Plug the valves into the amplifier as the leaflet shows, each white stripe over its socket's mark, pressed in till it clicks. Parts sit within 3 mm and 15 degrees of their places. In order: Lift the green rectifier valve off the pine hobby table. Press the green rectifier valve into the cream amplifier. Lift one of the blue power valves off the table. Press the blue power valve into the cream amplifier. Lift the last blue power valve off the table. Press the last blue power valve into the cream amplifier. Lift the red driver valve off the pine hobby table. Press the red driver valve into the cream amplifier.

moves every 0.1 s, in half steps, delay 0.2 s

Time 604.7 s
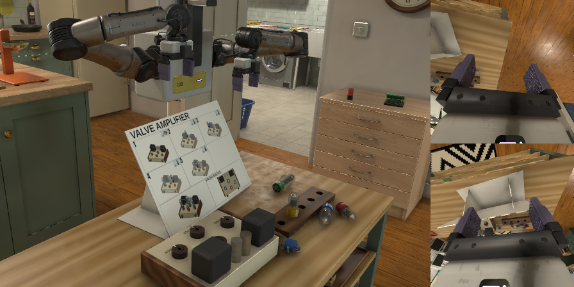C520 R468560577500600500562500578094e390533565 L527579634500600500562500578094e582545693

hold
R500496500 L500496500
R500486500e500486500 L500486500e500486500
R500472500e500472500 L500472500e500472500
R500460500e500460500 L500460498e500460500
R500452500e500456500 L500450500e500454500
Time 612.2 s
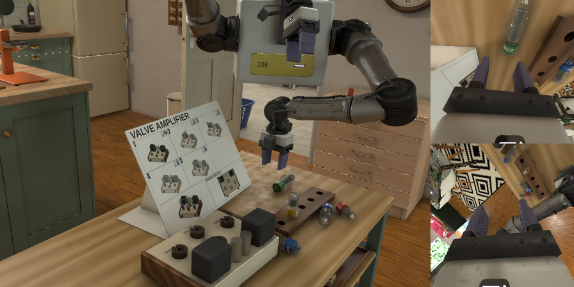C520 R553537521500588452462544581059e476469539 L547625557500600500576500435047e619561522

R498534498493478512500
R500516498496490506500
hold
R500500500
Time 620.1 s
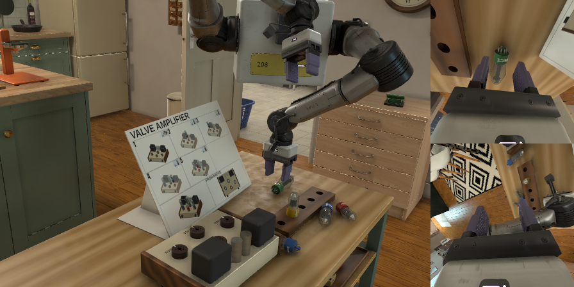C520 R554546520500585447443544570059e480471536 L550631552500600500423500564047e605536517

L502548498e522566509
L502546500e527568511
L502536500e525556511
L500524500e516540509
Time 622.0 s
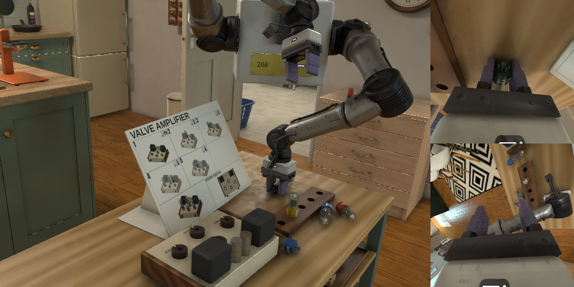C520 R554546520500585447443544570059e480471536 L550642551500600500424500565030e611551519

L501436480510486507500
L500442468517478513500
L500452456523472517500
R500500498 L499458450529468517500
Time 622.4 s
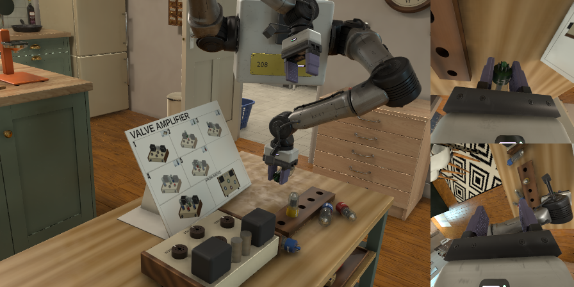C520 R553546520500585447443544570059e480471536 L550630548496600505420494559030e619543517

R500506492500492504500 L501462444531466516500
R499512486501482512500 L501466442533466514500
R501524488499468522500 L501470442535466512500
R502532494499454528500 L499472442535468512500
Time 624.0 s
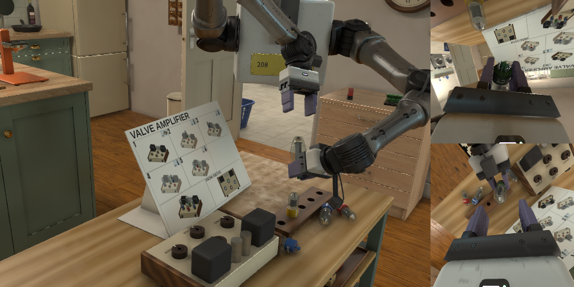C520 R554570515500585447412475460059e493478530 L552603500445554564417469454030e635553522

R501532482
R499524484 L500500500
R500514492
R500504498
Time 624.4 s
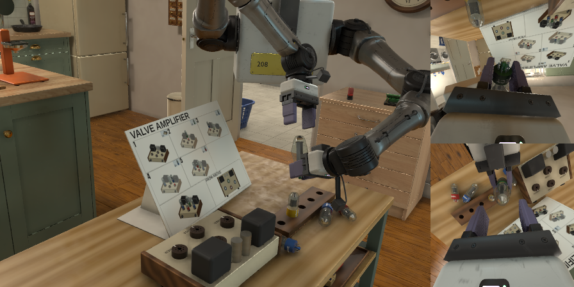C520 R554577512500585447418470452059e495482527 L552603499444552564417470452030e635553522

R500500500
hold
R500502498
R500510494
R499520488500498500500
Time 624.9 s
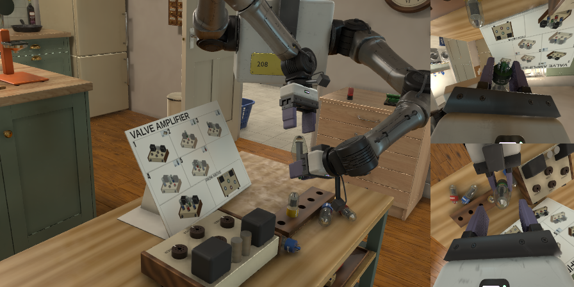C520 R554578511500585447417470452059e495483527 L552603499444553564417470452030e635554522

R499538476
R498550468498500498500
R500548470
R499538476e493544482
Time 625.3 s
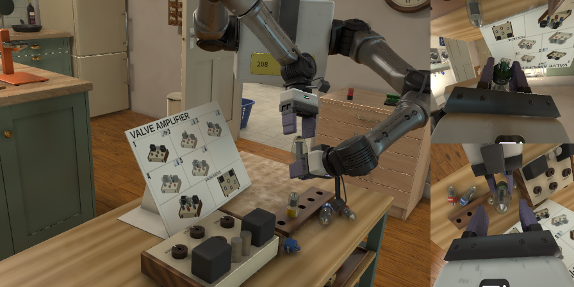C520 R554584507500585447418470452059e495489524 L552603499444553564417470452030e635554522

R499524484e483540485
R497514490500500500460e484530491
R500508494500500500460e490518495
R500504498500500500460e498506498
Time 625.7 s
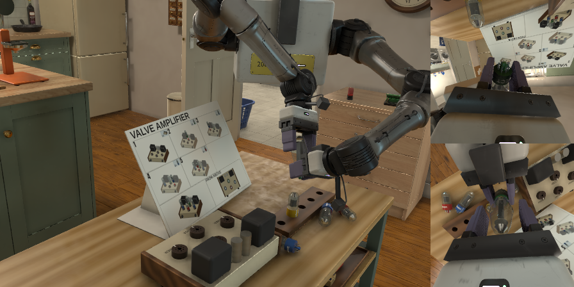C520 R553592503501585447417470452059e493497521 L552603499444553564417470452030e635554522

R500502500
hold
R500500500500500500460
R500500498500500500460
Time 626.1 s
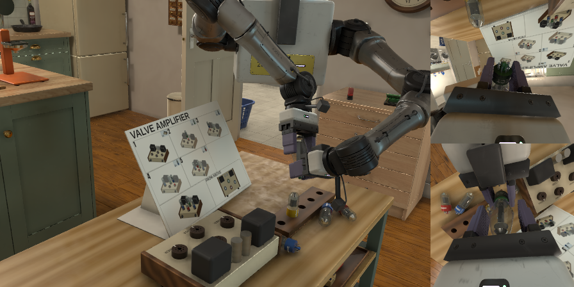C520 R553593502501585447418470452046e493498520 L552603499444553564417470452030e635554522

R500500498500500500490
R498498498500500500490
R498498498500500500490
hold
hold
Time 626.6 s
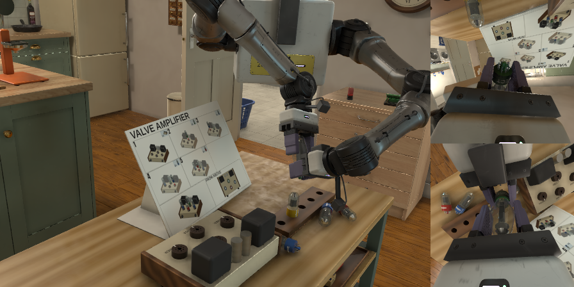C520 R554593502501585447418471451042e493498520 L552603499444552564417470452030e635554522

R500500500
hold
hold
L500500500500500502517
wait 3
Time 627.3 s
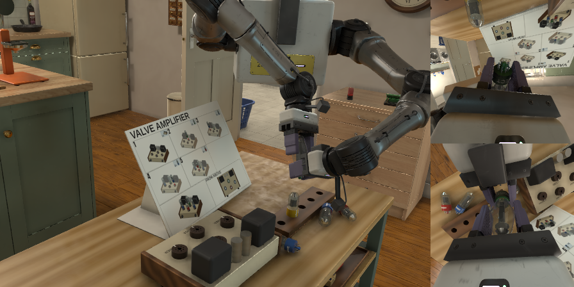C520 R553593502501585447418470451042e493498520 L552603499444552564418470452030e635554522

hold
R500500500
L504498496
L509492490
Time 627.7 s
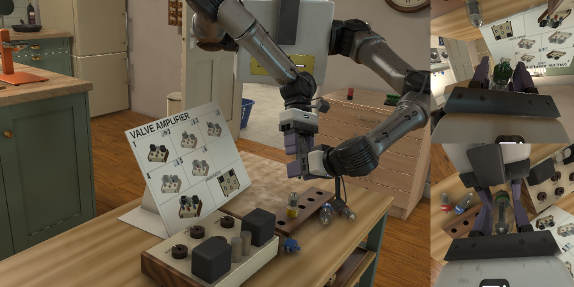C520 R553593502501585447418471452042e493498520 L552603499444552564418470452047e635554522

R500494504 L521482477
R501482510 L532470460
R484474499502504498500 L542460452
R459476474504510496500e444486509 L543456448
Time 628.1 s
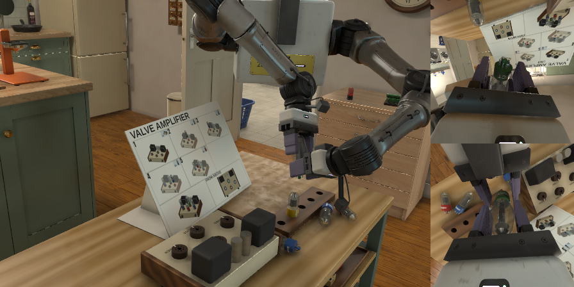C520 R553592503501585447418471452042e493497521 L555600495443552564418470452047e635552522

R437482451509520490500e404516507 L536466456e496488496
R429492440517532481500e394532507 L523478471e494496498
R427502436523542477500 L511488485
R429506434525548479500
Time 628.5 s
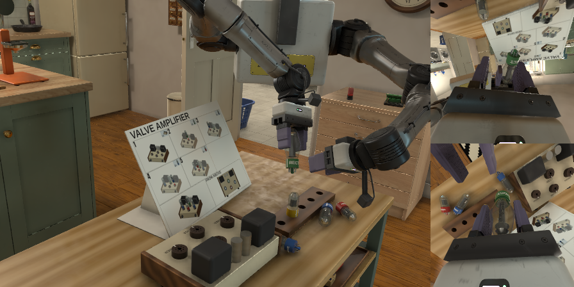C520 R544587496500587451411478460042e476499522 L563592486443552564418470452047e635549521

R428506432525552481500
R428504432525554483500 L500500500
R428504432525554485500
R430506431525554487500
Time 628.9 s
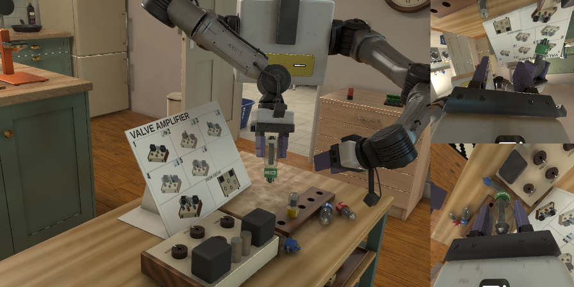C520 R529588481500595469400498493042e463505524 L565591484443552564418470452047e635549521

R431510433523554489500
R429514434524554493500
R433526437522548497500e517542485
R443542443518538499500e525548485
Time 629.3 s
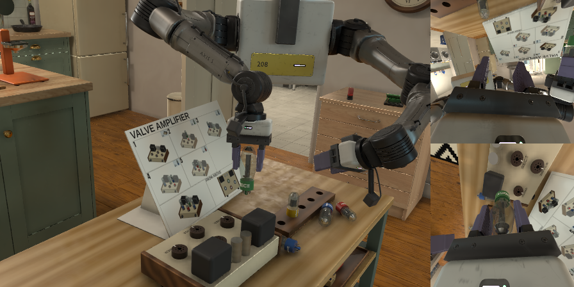C520 R513590467500599488406504533042e459513524 L564591484443552564418470452047e635549521

R460554458510524499500e525550485
R481556479504510500500
R494546494
R500530500498500502500
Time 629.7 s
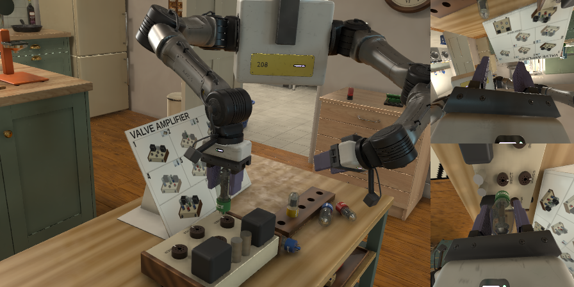C520 R503599456500600500417500555042e464523521 L564591484444552564418470452047e635549521

R502516500
hold
hold
hold
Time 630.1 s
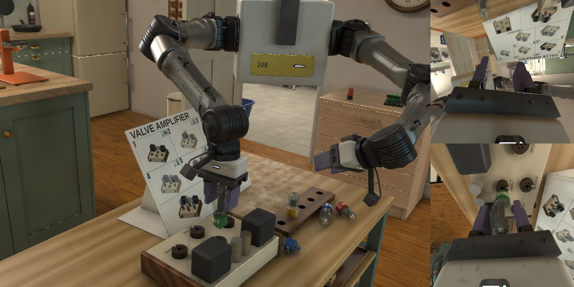C520 R503605456499600499417500556042e465526521 L564591484443552564418470452047e635549521

R500510500500502498500
R500522500500504498500
R500528500498504498500
R502526500
R500522500500502500500
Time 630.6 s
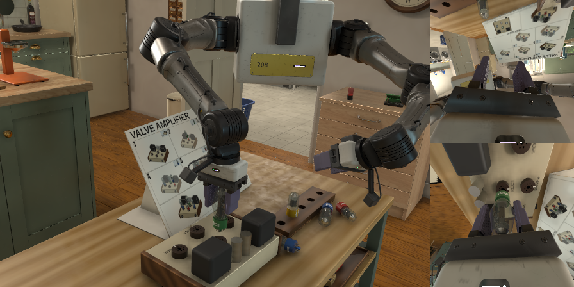C520 R503608456500600499418501557042e465529520 L564591484443552564418470452047e635549521

R500516500
R500512500
R500512500
R500514500
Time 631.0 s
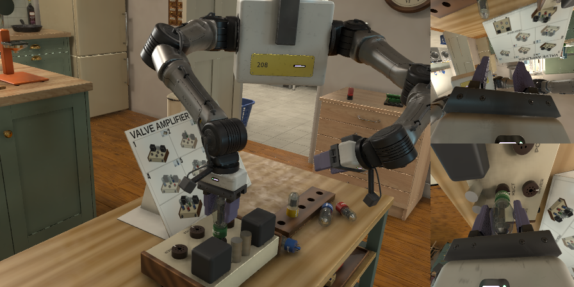C520 R503613456500600499419501558042e466531520 L564591484443552564418470452047e635549521

R502512500
hold
hold
hold
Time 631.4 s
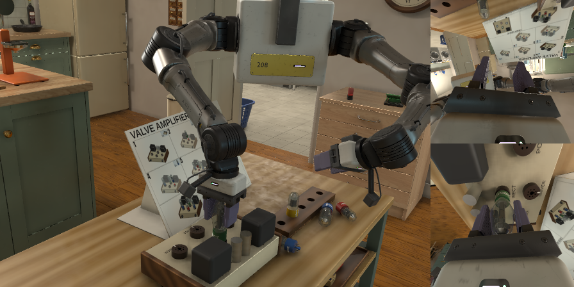C520 R502615456500600499419501558042e466533520 L564591484443552564418470452047e635549521

hold
R500508500e504498500
R500516500
R502522500
R502528502
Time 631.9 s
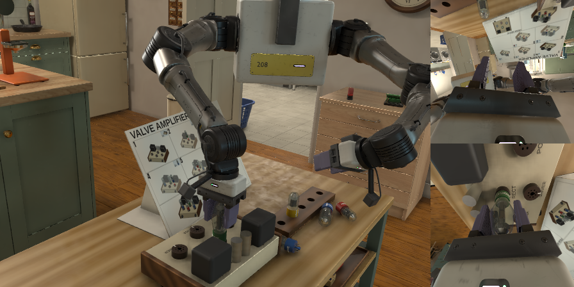C520 R502616456500600499419501558042e467532520 L564591484443552564418470452047e635549521

R502532504
R502532502
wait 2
R502522502
R502512504
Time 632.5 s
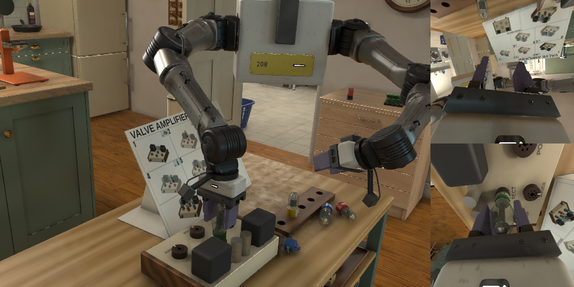C520 R502616456500600499419501558042e467533520 L564591484443552564418470452047e635549521

R502506502
R502502502
hold
hold
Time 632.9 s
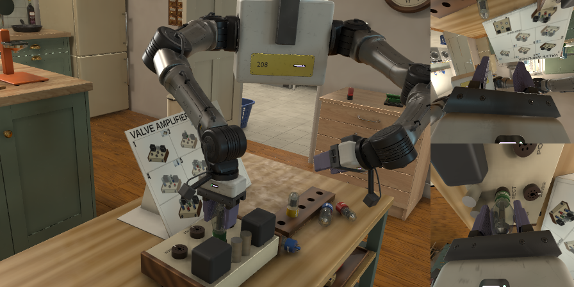C520 R502616456500600499419501558042e467533520 L564591484443552564418470452047e635549521

hold
R502502500500500498515
hold
hold
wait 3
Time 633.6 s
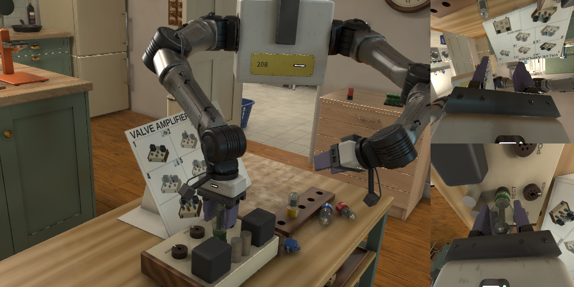C520 R503616456500600499419501558050e467533520 L564591484443552564418470452047e635549521

R500498500 L500502498500500498500
R500488500 L496512494497496490500
R500472500 L491522488493492482500
R500450500500502500500e488462503 L485534481489488473500
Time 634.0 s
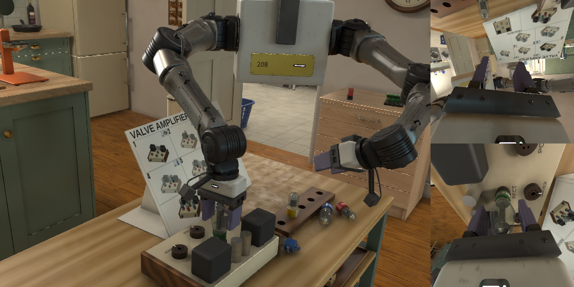C520 R503615456501600499419502558057e466533520 L564592484444554563417472451047e634549521

R500430502498506498493 L483542477486484467500
R506416506498518494500 L483544475484480463500
R515414515497532488500e469442516 L483544475484478463500
R527416523495544482500e465436522 L485544475482478463500
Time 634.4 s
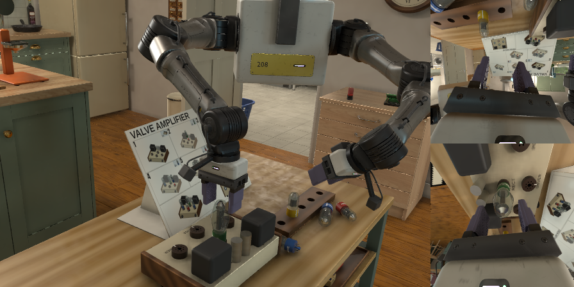C520 R503601457503600497423504563056e462523522 L561600479452571552419486444047e629546519

R534418530495552480500 L485546475482478465500
R538422536497556478500 L487544477480476467500
R542426538499556476500 L487546479478474469500e472486493
R546430542503554474500 L487546481478474469500e468486496
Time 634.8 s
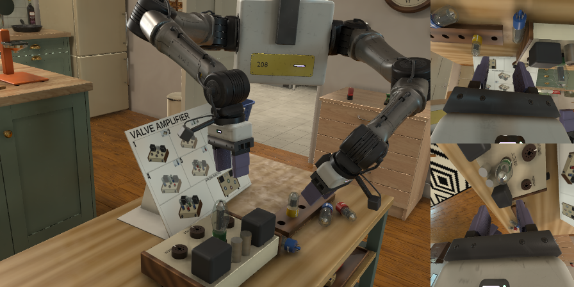C520 R510584463514598490452516586050e454510527 L558610474466588534427499431047e623544518

R548432544503554472500 L487546481478474471500e462486496
R546432544505554472500 L487544483479476475500e464494498
R546432546507554472500 L491546488483480481500e468506500
R548432546508552470500 L494548496489488489500
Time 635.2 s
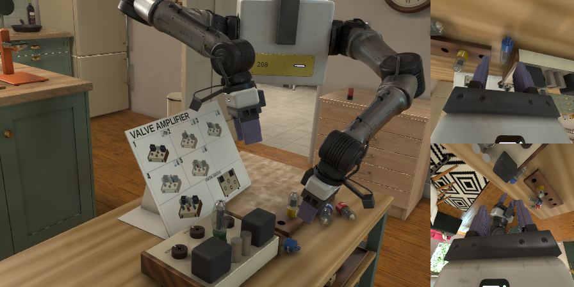C520 R520568472528594483493520598050e449500532 L555620470481597515442501419047e615542517

R548432544510550469500e493452526 L494544502
R544436542512548469500e497452526 L494532502
R542442538513544471500 L496520502
R529458529509532480500 L498510500
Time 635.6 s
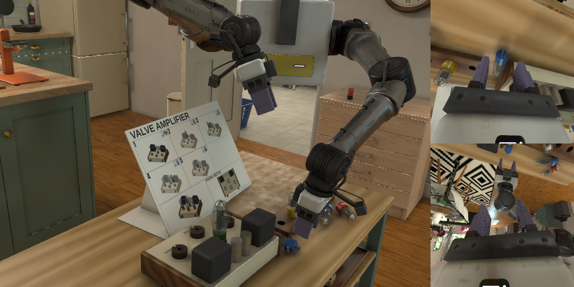C520 R530554482541588476534510594050e447490538 L554629469486598510446500416047e611546518

R519472517507518486500
R508488508504508492500
hold
R500500500
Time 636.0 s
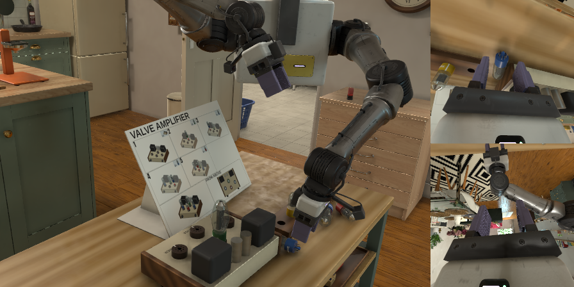C520 R534547486547584474549500587050e447486541 L553630470486598510446500416047e610547518

hold
L500502500
L498508502
L492518502
L488534505
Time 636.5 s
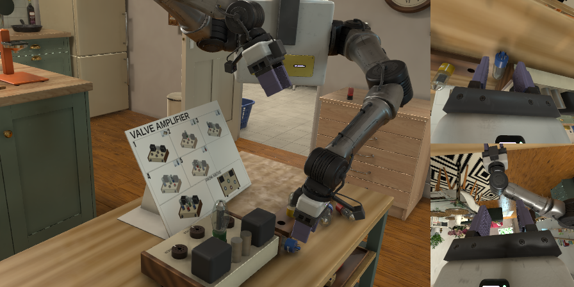C520 R534547486547584474549500587050e447486541 L553631470486598510446500416047e610548518

L486548507
L490546507
L494536504
L498524502
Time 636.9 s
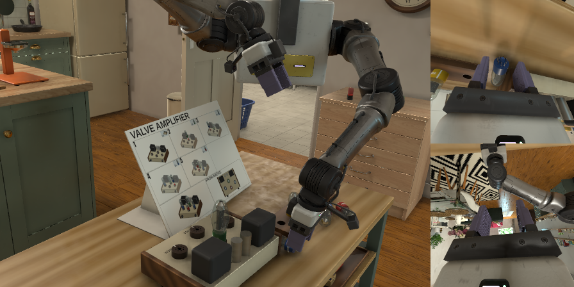C520 R534547486547584474549500587050e447486541 L551639471485598510446500416047e605555520

L498514500498500500460
L500508500498500500460
L500504500500500500460
L500502500500500500460
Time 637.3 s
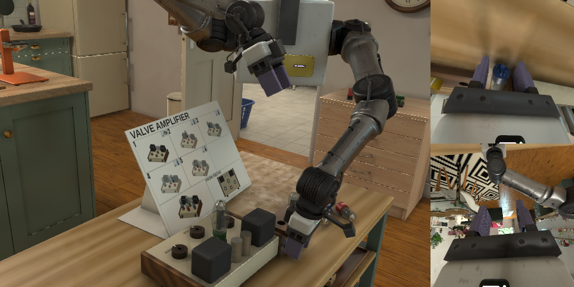C520 R534547486547584474549500587050e447486541 L550643471485599509446500416045e604558521

L498500500500500500464
hold
hold
L500500500
hold
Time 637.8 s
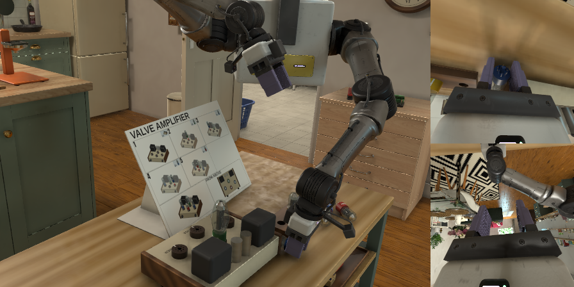C520 R534547486547584474549500587050e447486541 L550643471485599509446500416030e603558521

hold
L500488500
R500502500 L500470500e511472489
R498510500498500498500 L500442498502500502500e525454487
R496522500496500492500 L502420500504500506500e537442482
R494542504493502486500 L500404502511498517500e551444485
R490562507489502481500e462554500 L502398504517498525500e560454493
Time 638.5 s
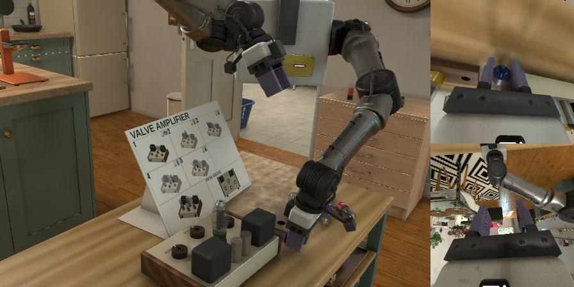C520 R534549486548584473549500587050e446487541 L550635471484598510446500416030e608549518

R488578509485500475500e448586499 L502394506520498531500e564466497
R486588509485500473500e446600501 L502392506522498533500e560472501
R492592506487500475500 L506390506522498535500e556476501
R500592500489500481500 L510404505522498535500e552488505
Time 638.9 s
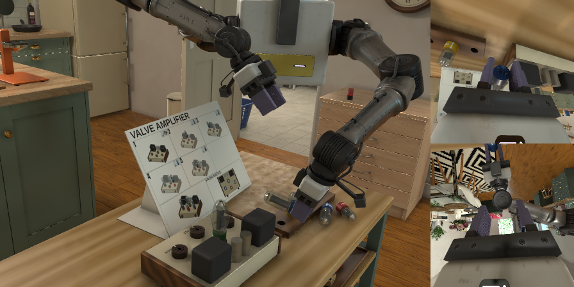C520 R532563487560572465550500587050e437502540 L550613472466592520448499415030e621541517

R518580491491500488500 L516460507522496535500
R527564483 L520518509522498533500
R527540485 L516542509517498527500
R519520487 L508534504511498519500
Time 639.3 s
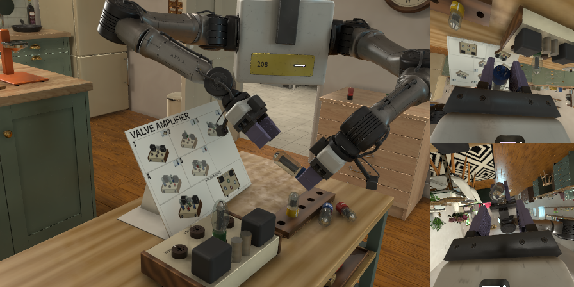C520 R534581486568562461550500587050e435522537 L553599473445577532450500414030e630544519

R510508491 L502518500
L498506500502500502500
hold
hold
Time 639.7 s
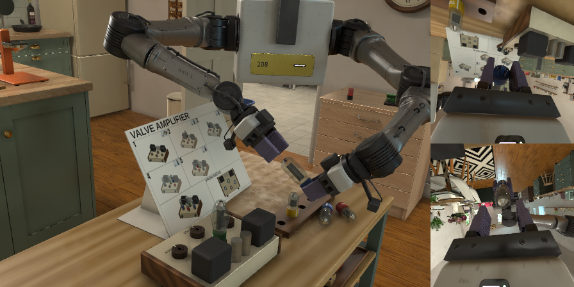C520 R537586484568562461550500587050e438525535 L555604474436567536450500413030e631551521

R506506498
R514512493
R523522485500500498500
R531530480
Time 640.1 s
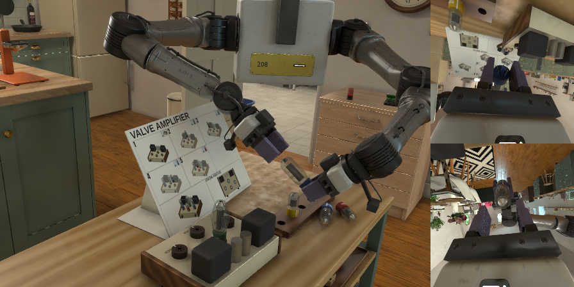C520 R538586484568562461550500587050e439526534 L555604474436567537450500413030e631551521

R529528482
R523520487498500500500
R513514489
R508510494500502500460 L500500500
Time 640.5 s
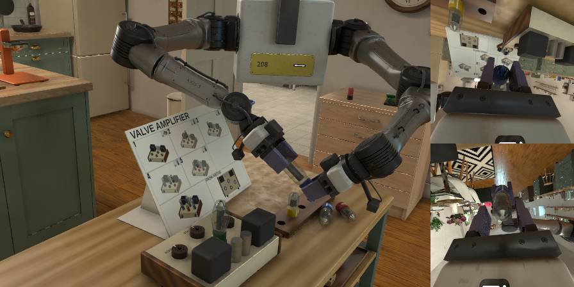C520 R544592480568561461550500587050e445532530 L555604474436568537450500413030e631551521

R506504496500502500460
R504502500500500500460
hold
hold
